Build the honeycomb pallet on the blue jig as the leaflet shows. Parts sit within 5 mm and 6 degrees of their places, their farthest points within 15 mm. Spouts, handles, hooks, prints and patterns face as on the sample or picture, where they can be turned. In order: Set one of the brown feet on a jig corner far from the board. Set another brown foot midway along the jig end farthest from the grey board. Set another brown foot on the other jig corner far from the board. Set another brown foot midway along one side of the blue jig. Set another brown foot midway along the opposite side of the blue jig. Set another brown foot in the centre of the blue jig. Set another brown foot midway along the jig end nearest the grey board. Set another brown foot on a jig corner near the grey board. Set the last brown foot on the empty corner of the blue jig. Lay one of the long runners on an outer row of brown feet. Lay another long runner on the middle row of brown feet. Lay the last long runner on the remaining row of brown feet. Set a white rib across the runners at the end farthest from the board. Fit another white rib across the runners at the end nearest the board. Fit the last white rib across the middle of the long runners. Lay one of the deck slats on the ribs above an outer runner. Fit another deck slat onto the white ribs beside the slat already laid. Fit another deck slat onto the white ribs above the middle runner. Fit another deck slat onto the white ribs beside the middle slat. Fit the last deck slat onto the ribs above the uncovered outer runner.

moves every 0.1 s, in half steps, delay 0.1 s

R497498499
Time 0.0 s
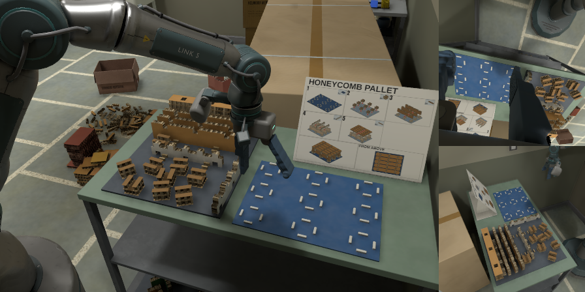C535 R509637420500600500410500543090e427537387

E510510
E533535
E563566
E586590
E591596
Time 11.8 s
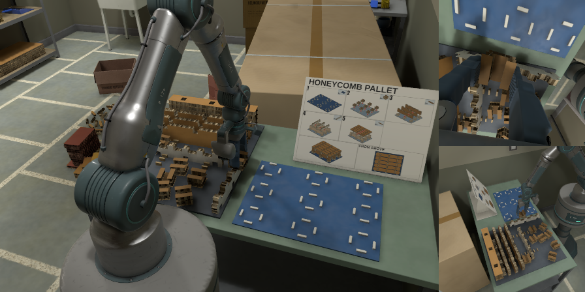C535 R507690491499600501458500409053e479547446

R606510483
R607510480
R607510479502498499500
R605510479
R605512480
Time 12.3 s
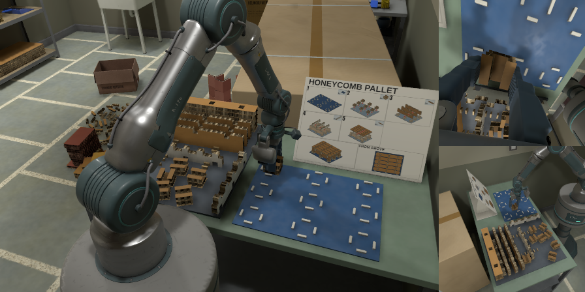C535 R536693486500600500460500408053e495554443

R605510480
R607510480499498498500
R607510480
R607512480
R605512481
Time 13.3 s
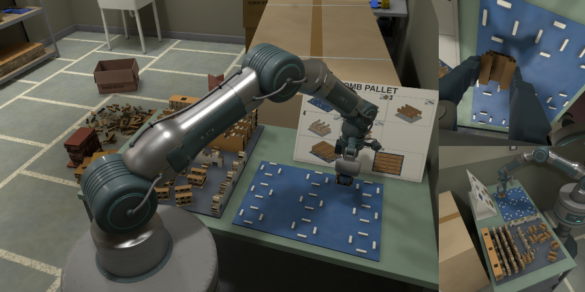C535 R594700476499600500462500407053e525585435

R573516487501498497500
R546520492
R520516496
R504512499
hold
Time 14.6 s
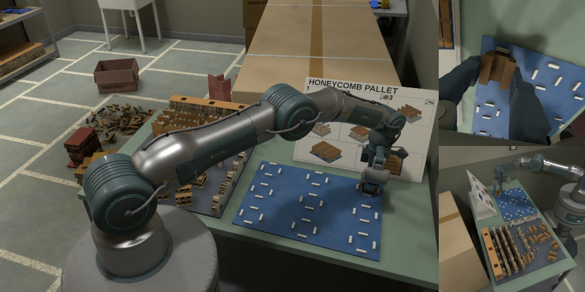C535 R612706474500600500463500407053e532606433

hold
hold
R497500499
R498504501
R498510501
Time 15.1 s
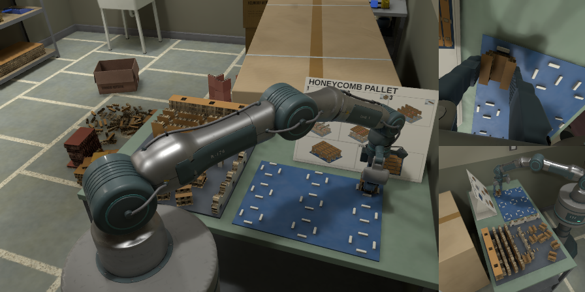C535 R611706474500600500463500407053e532606433

R497514499
R497512499
R497508499
hold
hold
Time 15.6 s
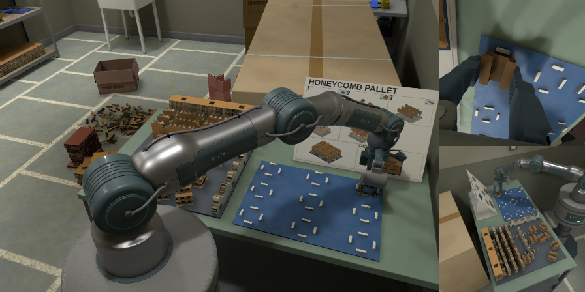C535 R611709474500600500463500407053e533609433

hold
R497498497500500500510
hold
hold
R497496499
hold
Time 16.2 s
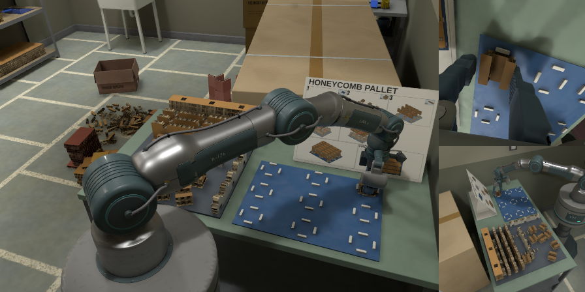C535 R612710474500600500463500407064e533610433

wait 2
R497492497
R494484496
R492466497
R484454498
R460456503
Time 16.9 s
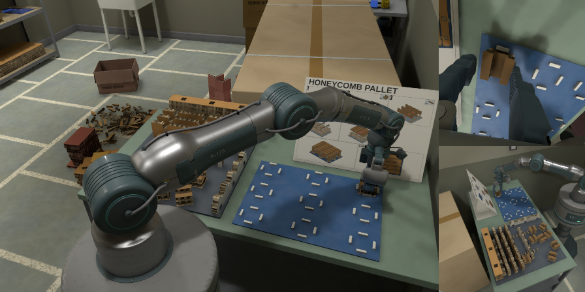C535 R611706474500600500463500407064e532606433

R434466507
R409476511500498500500
R395486512
R389492512
R387492512
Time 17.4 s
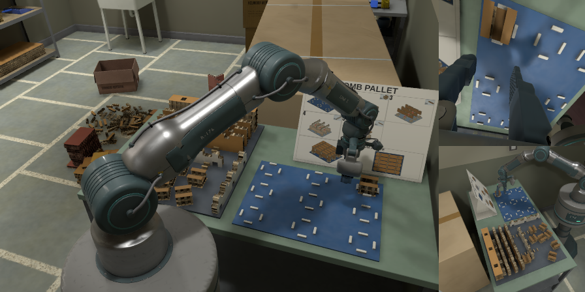C535 R589699476501600501464501407064e523582435

R389492512499498503500
R389492513499498503503
R389492513
R389492512
R391492512501498502500
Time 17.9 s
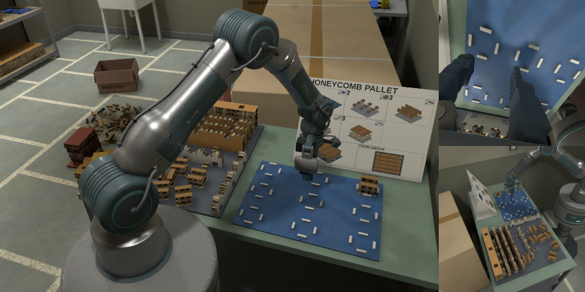C535 R559698480501600500464500407067e509565439

R391492512
R389492512
R389492512
R391492511499498503500
R391492511
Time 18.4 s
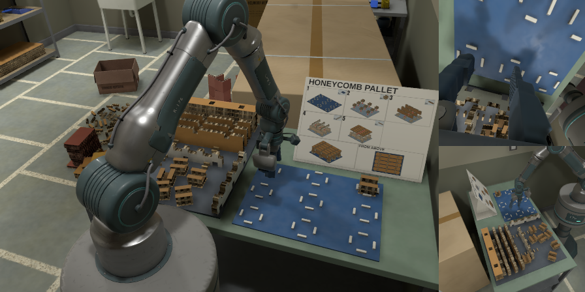C535 R530696484501600500465501406067e495554443

R392494512501498502500
R392494512
R389494510
R390494512500498500500
R391500511
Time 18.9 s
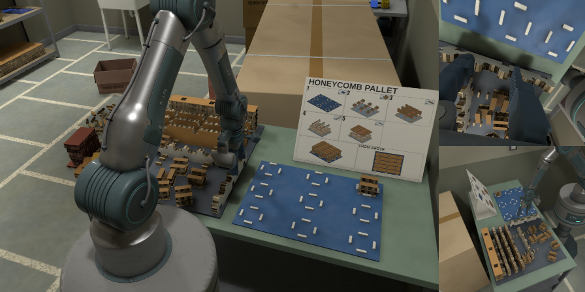C535 R500695487501600500467501406067e479548447

R391506511
R394510512
R402512511501498502500
R424510507
R451506504
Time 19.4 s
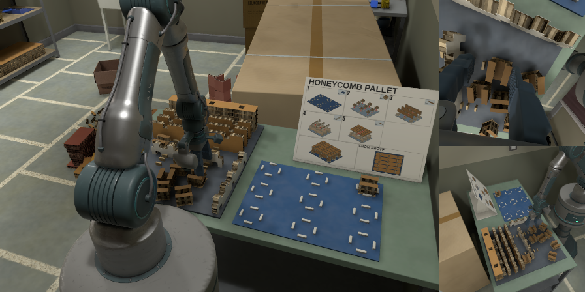C535 R472698491502600500468501405067e462546453

R477502501
R493500498
hold
R499496498501500502500
hold
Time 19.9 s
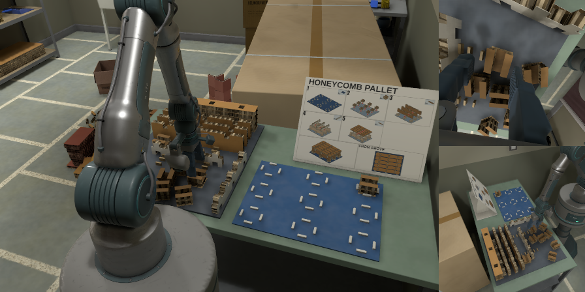C535 R468699492501600500468501405067e459547455

hold
R499498498
hold
R501498497
hold
R501498497
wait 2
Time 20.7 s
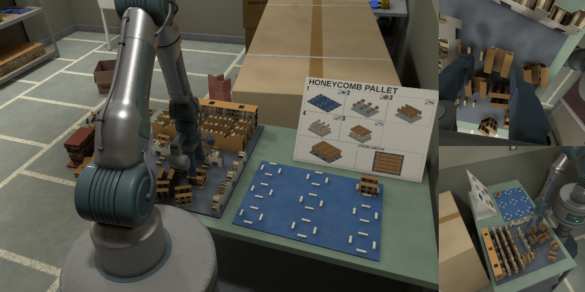C535 R468699492500600501468501405067e459547455

R499504498
R499512498
R501522497
R501530497
R500534500
R501530502500500500500
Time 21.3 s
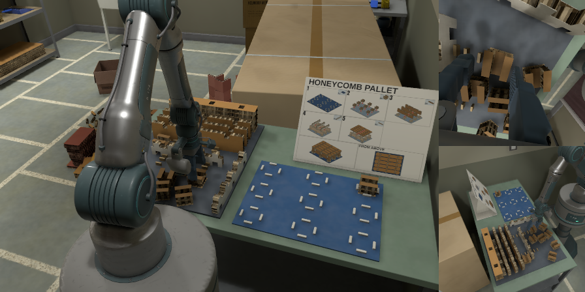C535 R468704492500600500468500405067e460551458

R500520500
R500510500
R499502498
R499500498
hold
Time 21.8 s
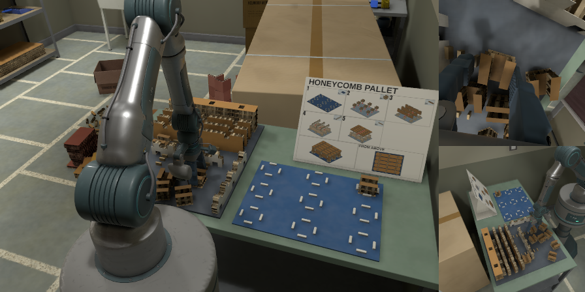C535 R468709493500600500468500405067e461555462

R501498497500500500482
hold
R499496498
hold
hold
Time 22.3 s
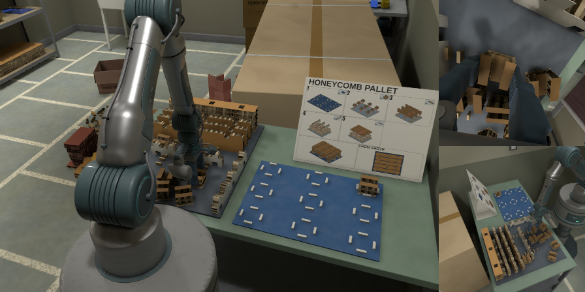C535 R468709493500600500468500405054e461555462

hold
R499498498500500500493
R499498498500500500504
hold
hold
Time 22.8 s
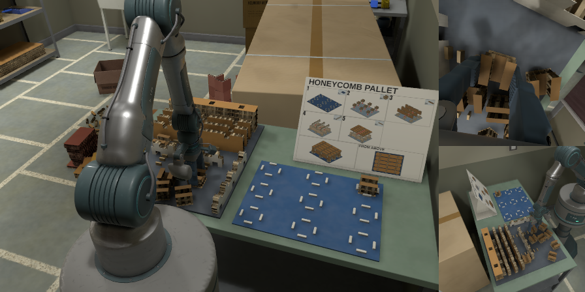C535 R468709493500600500468500405053e461555462

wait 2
R499488496
R501478496
R509460495
R520446491
R542442481
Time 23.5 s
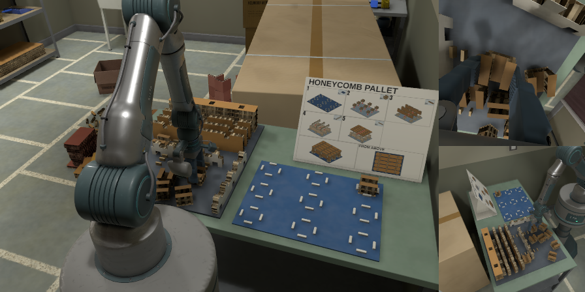C535 R469705492500600500468500405053e461552459

R567446473
R585456469
R592466467500502500500
R596478465
R598488464499502498500
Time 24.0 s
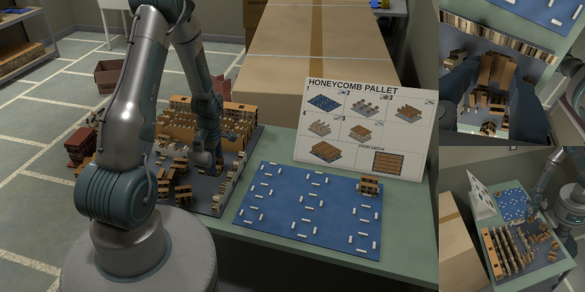C535 R487692486499600500468500405053e470543446

R599498461
R599504463
R599508463
R599510463499502498500
R599510463
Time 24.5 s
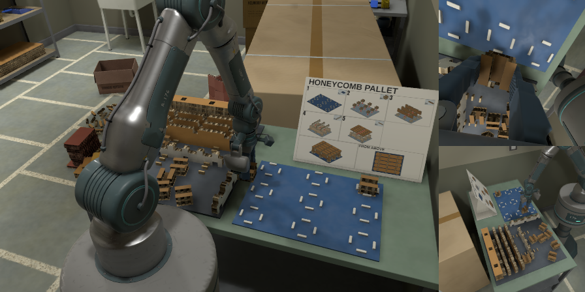C535 R511692478499600500467500406053e485545440

R600512464
R600512464499502498500
R600512464
R599510463
R597510464
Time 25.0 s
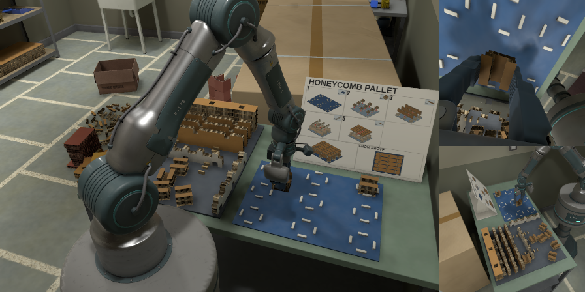C535 R541695467499600500465500406053e501552434

R597510464501502497500
R597510464
R599510462
R600512464499502498500
R598512465
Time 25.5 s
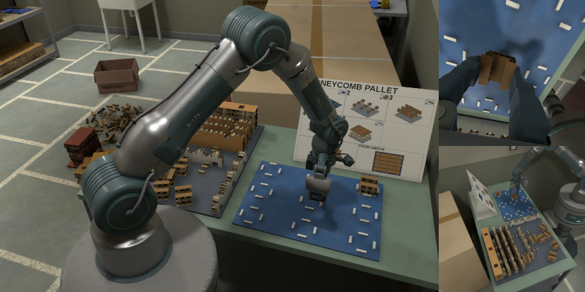C535 R568699457499600500464500407053e515562427

R596510465
R594510465
R586512468
R566516476499502498500
R542518486
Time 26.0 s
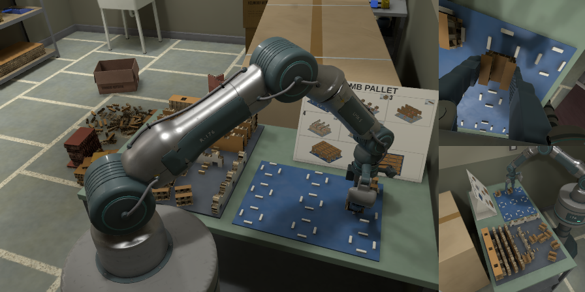C535 R594702448499600500464500407053e527577421

R519516494
R504512499
R497504499501500497500
hold
hold
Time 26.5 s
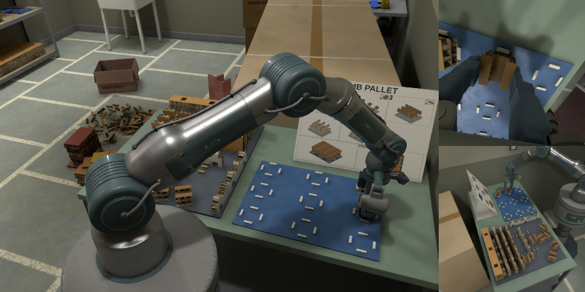C535 R600707446500600500463500407053e531583420

hold
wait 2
R496496501
hold
R496496501
hold
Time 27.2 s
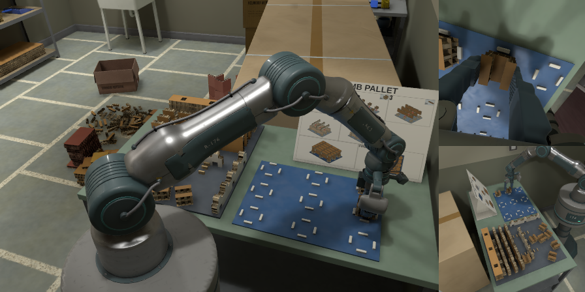C535 R600706446500600500463500407053e530582420

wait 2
R500500500
R500504500
R500510500
R497514499
R497512499
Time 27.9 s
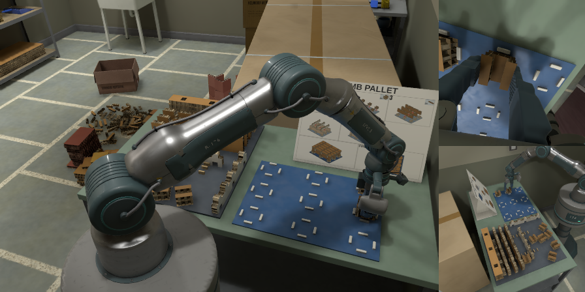C535 R601708447500600500463500407053e531583420

R497506499
R498502501
hold
hold
R498498501500500500510
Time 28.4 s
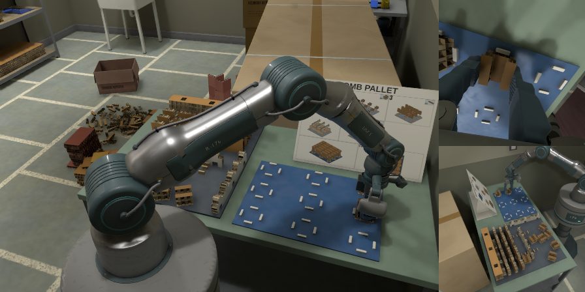C535 R600710447500600500463500407053e531585421

hold
hold
R497498499
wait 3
R497492499
R497486497
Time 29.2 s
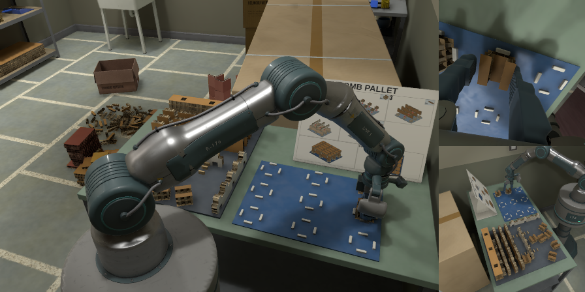C535 R600710447500600500463500407064e532585421

R494472496
R488458498500498500500
R472454505500492500500
R449460512500486500500
R424474520500480500500
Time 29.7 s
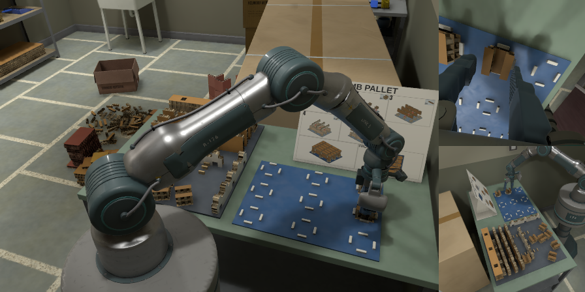C535 R598703446500600500465500406064e528578420

R405486524500476500500
R397492526500474500500
R395492525500474502500
R395492526500472502500
R396492524500472500503
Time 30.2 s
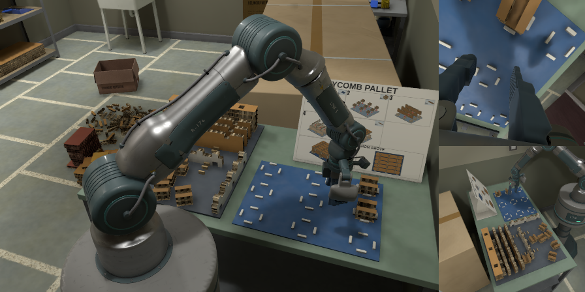C535 R576699452501600500484501401064e517563424

R396492525500472500503
R395492525500472502500
R395492525500474502500
R398492524500474502500
R396492523500472502500
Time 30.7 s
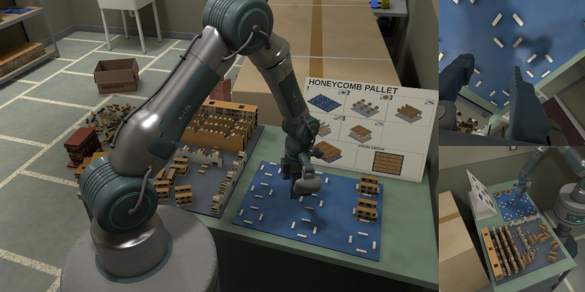C535 R545698460501600500513500401067e504553431

R396492524500472502500
R396492525500472502500
R397492524499472502500
R398492524502474501500
R397492525502474501500
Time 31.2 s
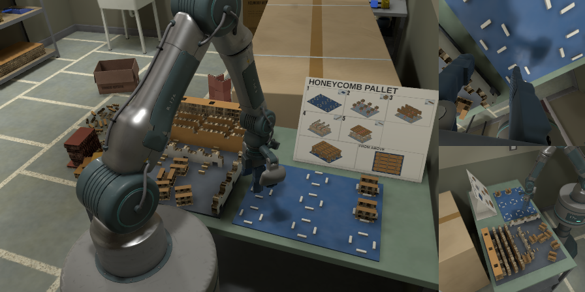C535 R517696467501600500538499408067e489546437

R396492524501472503500
R397496524499472502500
R398498525500472500500
R397498524502472501500
R396500524500474503500
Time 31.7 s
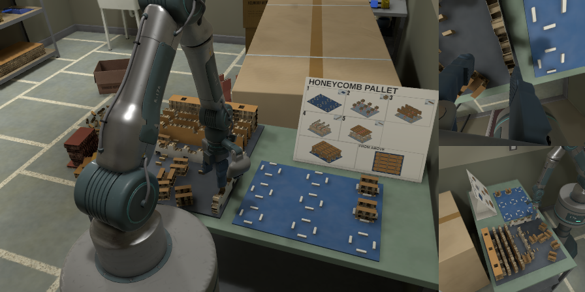C535 R489695474501600500561499421067e472542444

R397502526500474503500
R398504525500472503500
R395504524501472501500
R396504524501472502500
R396504525501472502500
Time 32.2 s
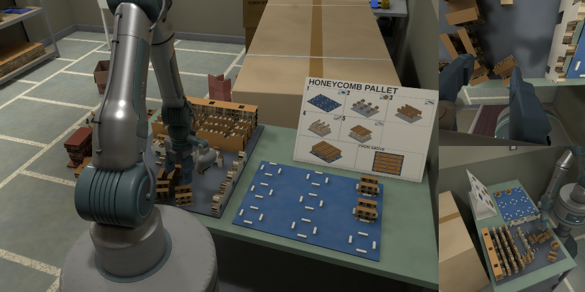C535 R461696481501600500579499439067e455542450

R396504526499474503500
R396504526499474503500
R400504526501474502500
R408504521501476502500
R431502517501482502500
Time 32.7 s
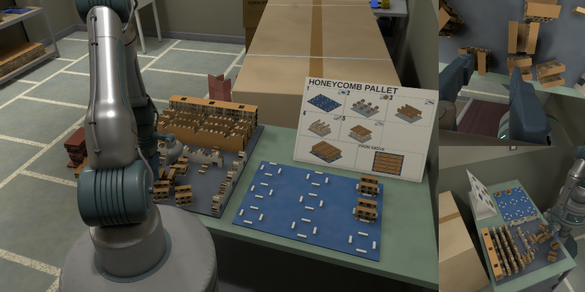C535 R434698488501600500592499461067e436545454

R456500513501488502500
R479500505
hold
R500498500501500502500
hold
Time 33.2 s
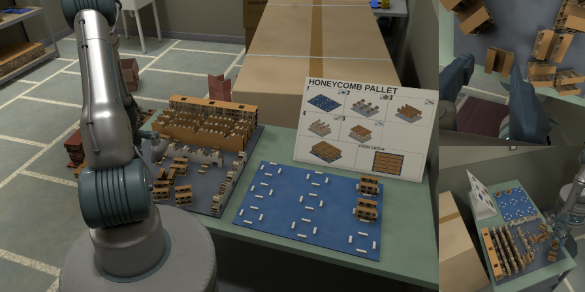C535 R423699491501600500595499470067e429547455

hold
hold
hold
R501498496
hold
R501496496
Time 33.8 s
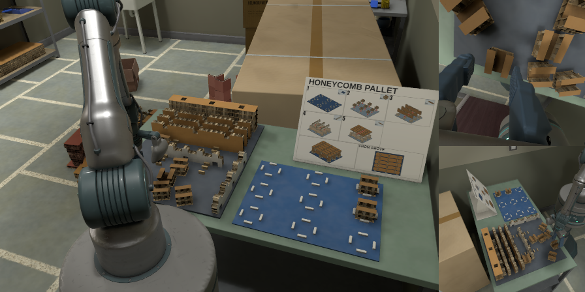C535 R423699491500600500595500470067e430547455

hold
hold
hold
R499504498
R499512498
R499524498
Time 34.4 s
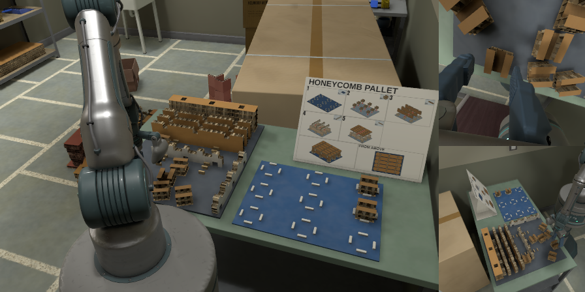C535 R423699491500600500595500470067e430547455

R497532499
R497534499
R497530497
R497520497
R497510499
